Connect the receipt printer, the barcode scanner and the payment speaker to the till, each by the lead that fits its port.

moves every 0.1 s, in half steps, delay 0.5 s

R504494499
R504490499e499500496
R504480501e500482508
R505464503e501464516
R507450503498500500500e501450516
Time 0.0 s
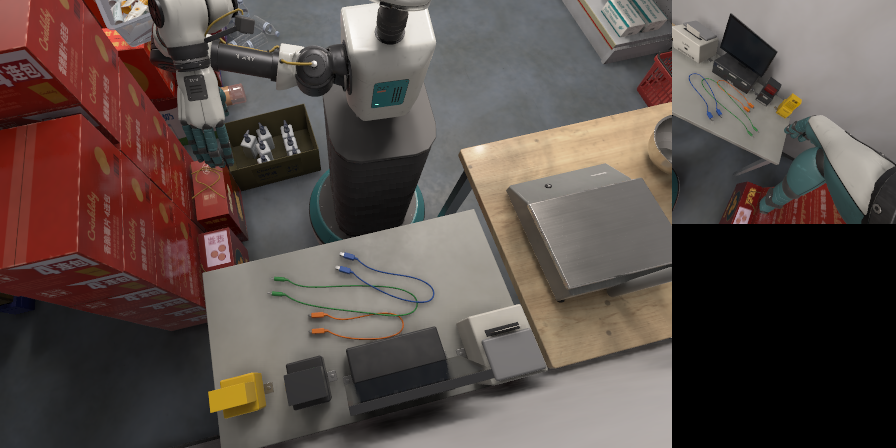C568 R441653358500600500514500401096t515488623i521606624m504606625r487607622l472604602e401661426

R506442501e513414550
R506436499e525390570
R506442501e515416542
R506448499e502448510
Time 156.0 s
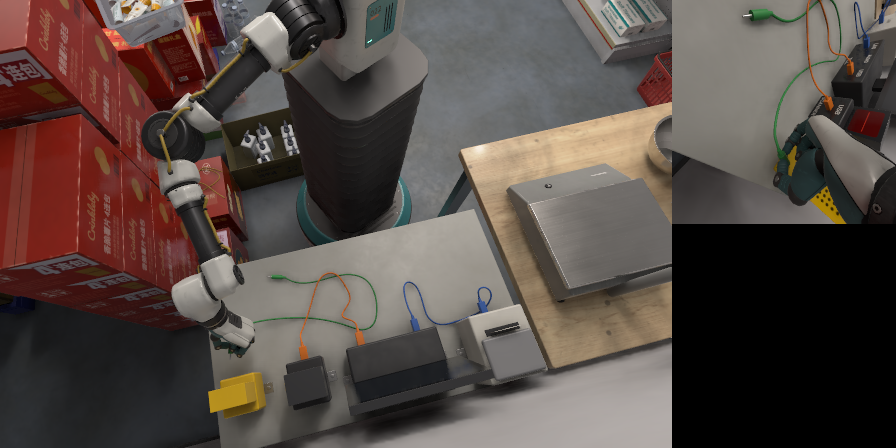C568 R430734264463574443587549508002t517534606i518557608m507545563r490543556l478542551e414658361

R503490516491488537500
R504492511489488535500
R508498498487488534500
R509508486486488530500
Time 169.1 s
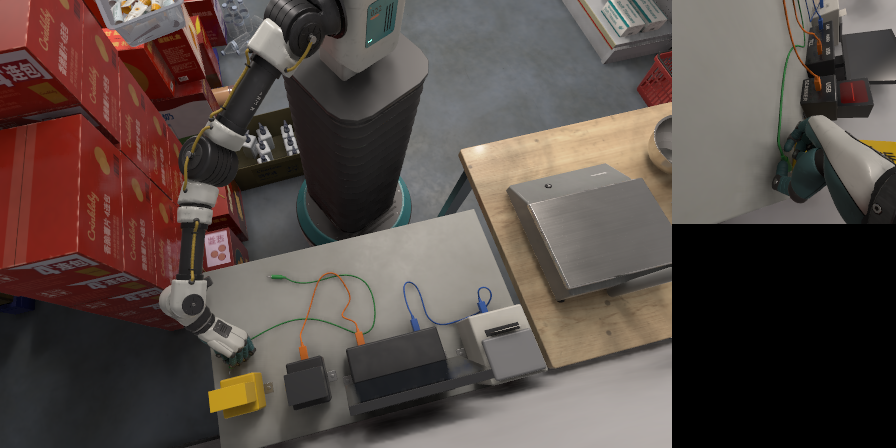C568 R428748258493580440599500487005t517532606i518562607m506544575r490540566l478539560e426673357

Rt501499500i500499500
Rt501502498i500498498m500500498r500500498l500500498
Rt501505497i501496497m500500497r500500497l501500497
Rm500500497r500500497
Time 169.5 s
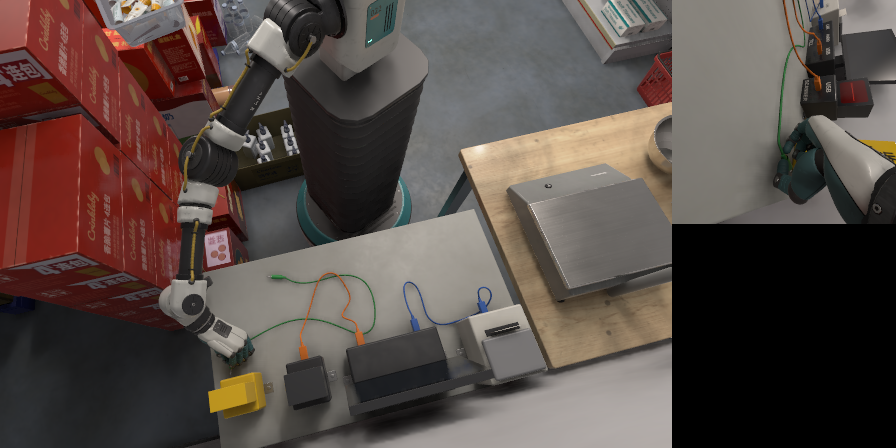C568 R428748258493580440599500487001t517535606i518558607m506544575r490540566l478539560e426673357

R501496506i501494498m500500497r500500497l501501497
R499486506m500500497r500500497
R500474508t501506497m500500497r500500497l500500498
R503460512t501505497i501496498m500500497r500500497l500500498
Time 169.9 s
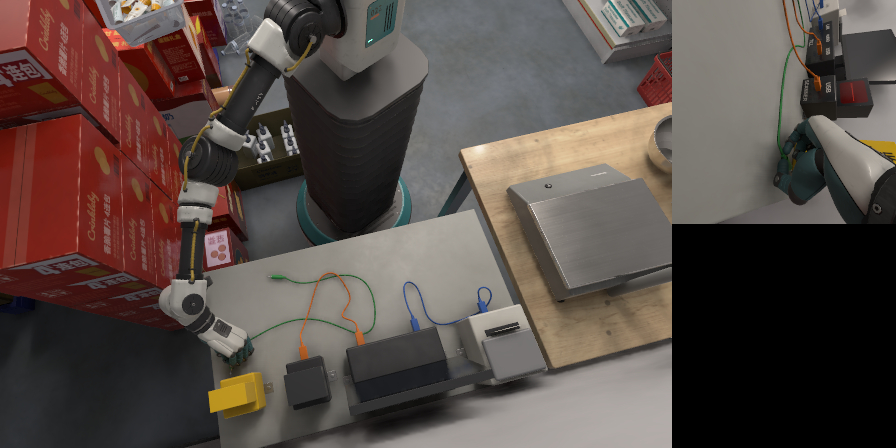C568 R428748258492580441599500487001t517535606i518558607m506544573r490540565l478539559e426673357

R506452517t500503499i500497499m500500497l500500498
R504452518i500498499m500500497r500501498l500501498
R503460516r500502499l500501499
R504474509m501500500r500502500
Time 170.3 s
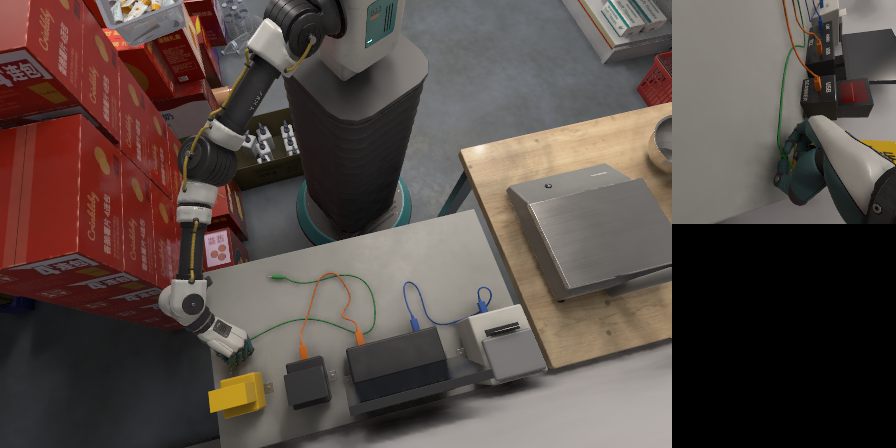C568 R428748258492580441599500487001t517535606i519557607m506544570r490540561l479540555e425673357

Rm500500501r500501501l500500501
hold
hold
R504492507504494511500
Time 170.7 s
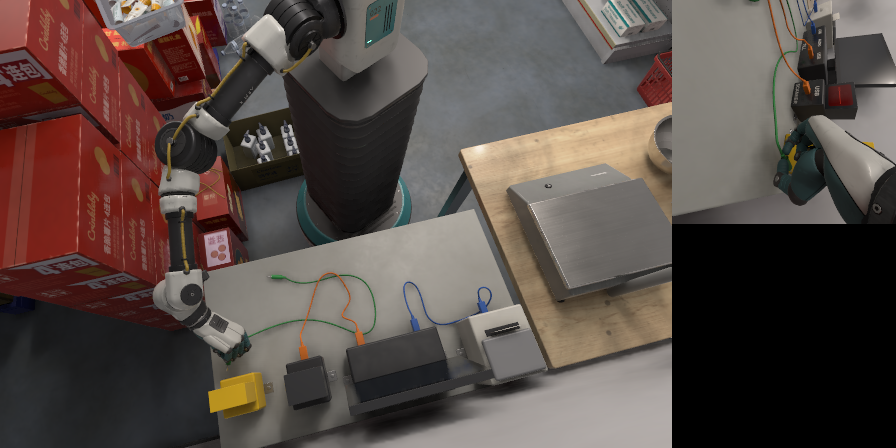C568 R428739261492580441599500487001t517535606i518557608m506544566r490541558l478541553e415661361

R504488509507488525500i501497498
R506486509507484533500
R506486511507486533500
R507488513508486535500t501503498i500497499
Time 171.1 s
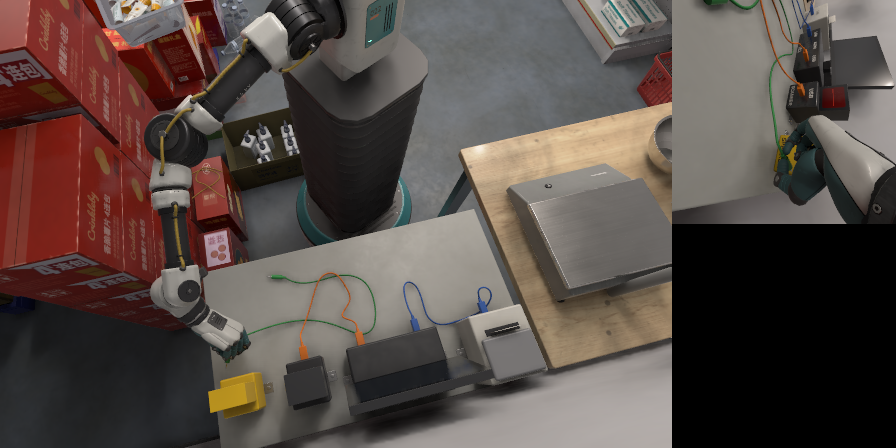C568 R428738261492580441599500487001t517535606i518557608m506544566r490542559l478541553e415659361

R506488511506486536500
R507488513504488536500
R505488515501488535500
R506488517500488537500
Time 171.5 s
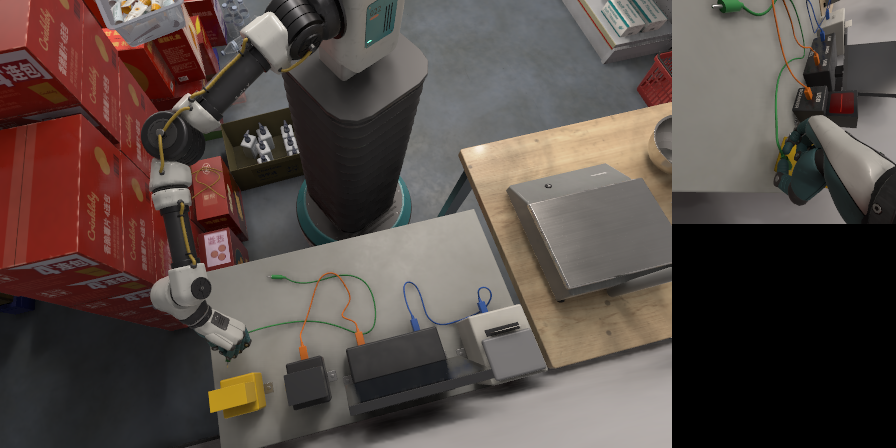C568 R428737262485581443599514494001t517535606i519557607m506544566r490542559l478541553e414657360

R506488517500490537500
R506488517497490535500
R506488517495490536500
R506488519493490536500
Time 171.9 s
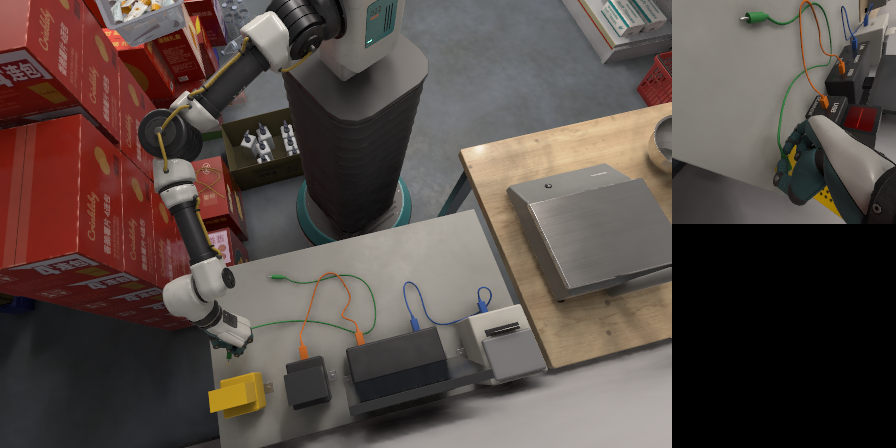C568 R429735264469577444591541506001t518535606i518557608m506544566r490542559l478541553e413654360

R506488519491490535500
R504490520489488535500
R503492516487488534500
R505500503484486530500
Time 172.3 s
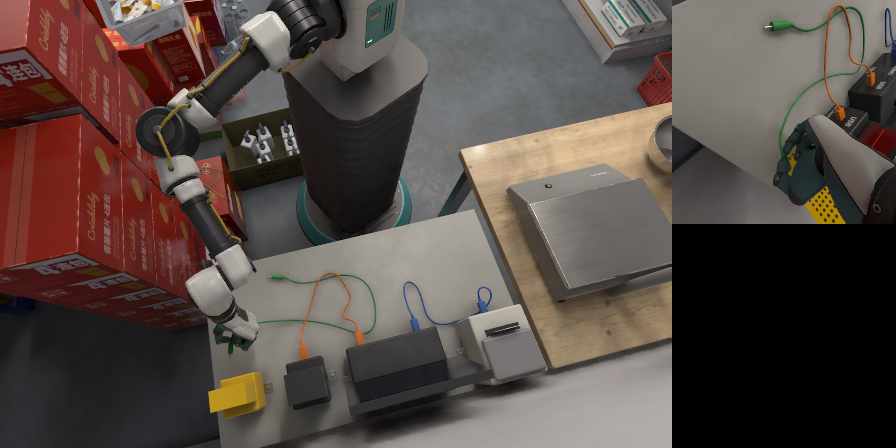C568 R429733267455566440577563512001t518535606i518557608m506544566r490542559l478541553e412654361

R508506488483486526500
R507516474487492517500t500504499i501495498r500500499
R507518464491496508500i501495497m500501499l501500499
R507518466m500501498r500501498
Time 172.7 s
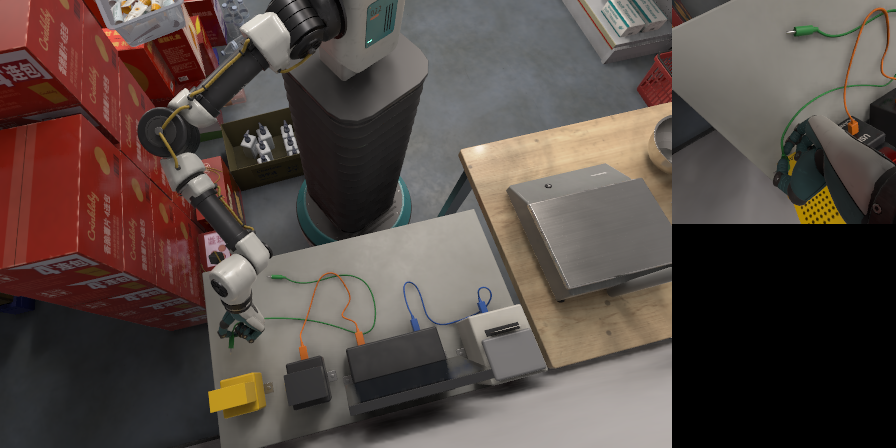C568 R430731270445549433557581513001t518535606i518557608m506544566r490542559l478541553e412660365

R509514474l500501498
R508510482i501496498
R508508488t500504498i501497499
R507504492m500500501r500499501l501499501
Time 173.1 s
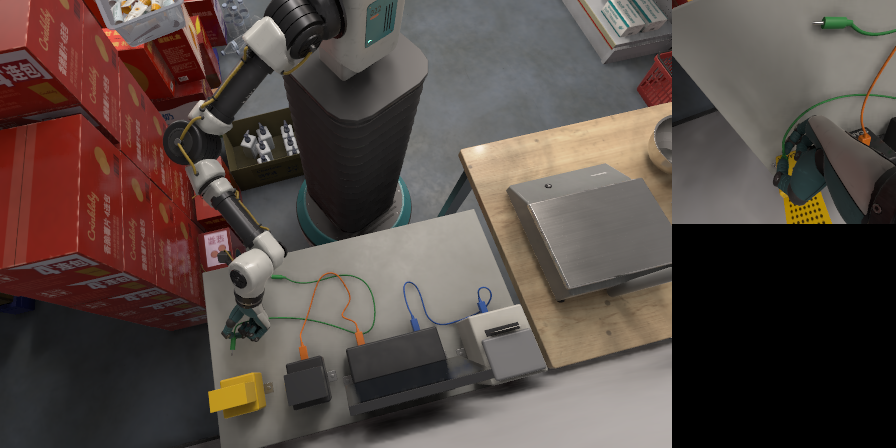C568 R431733266444534424544589508001t518535607i519557608m506544566r490542559l478541553e420681369

R507502494502500500500
Ri500497498
hold
hold
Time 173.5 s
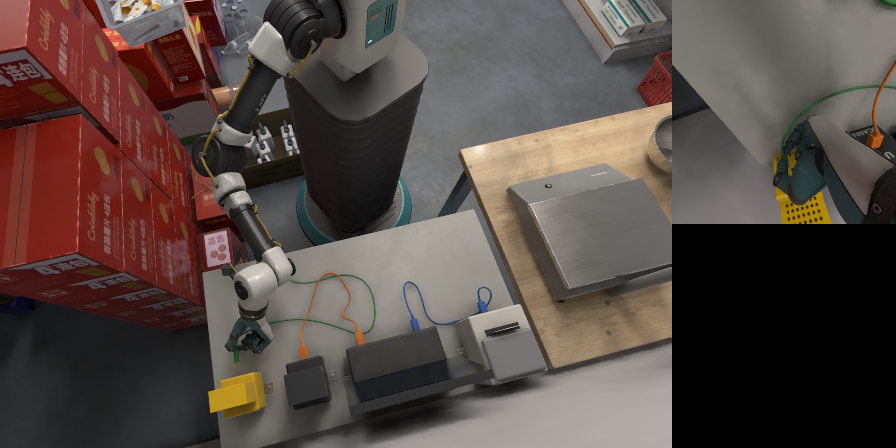C568 R432736260444533424543590507002t518534607i519557607m506545564r490543557l478542551e428688368

R500496502
hold
hold
R500498500
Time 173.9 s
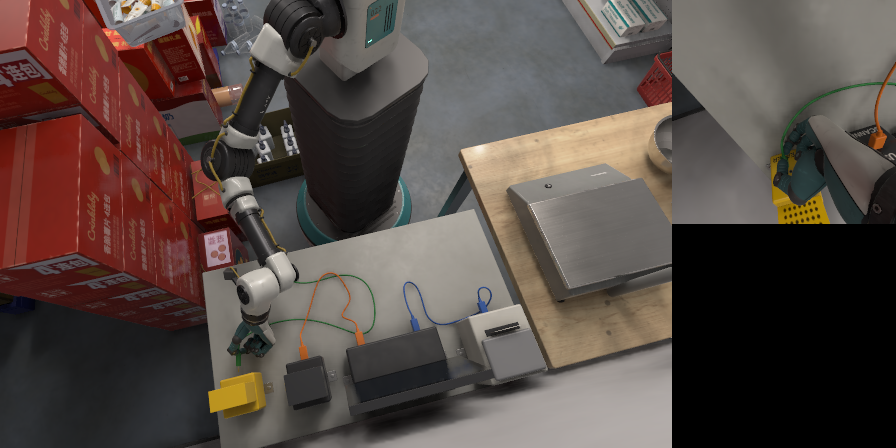C568 R433737259444534424544590508001t517534607i519557608m506545565r490542558l479541552e431689367

hold
hold
hold
R500496500493492497500
R500498498488486492500
